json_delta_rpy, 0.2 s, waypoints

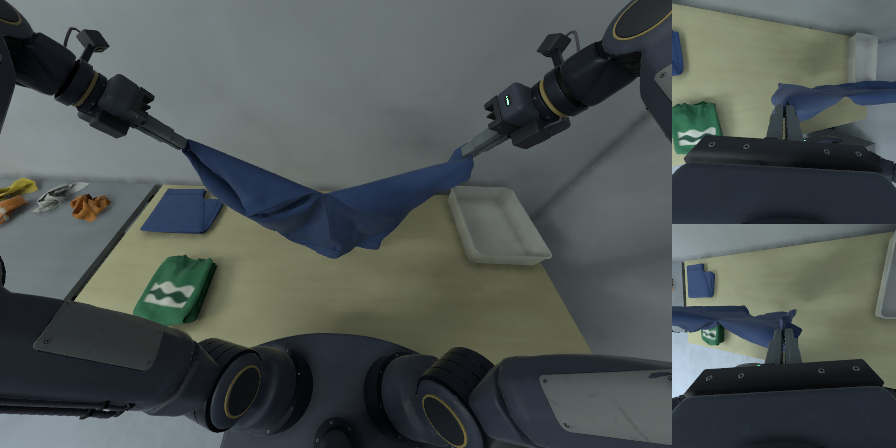R 438 -232 573, 34 35 -87, 16 -94 -31, 3. L 437 347 571, 34 -40 -85, -16 -92 37, 4. Base. Head 3 52. Camera 49 9 825, 61 3 -79, 5 -100 0

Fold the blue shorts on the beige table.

{"right": {"position": {"x": -0.9, "y": -2.4, "z": 0.3}, "rotation": {"roll": 0.1, "pitch": 0.0, "yaw": 0.1}, "grip": 0.00}, "left": {"position": {"x": -0.6, "y": -1.7, "z": 1.2}, "rotation": {"roll": 0.2, "pitch": -0.1, "yaw": 0.1}}, "base": {"forward": 3.6, "left": 8.0, "turn_left": 0.0}, "head": {"pan": 0.0, "tilt": 0.1}}
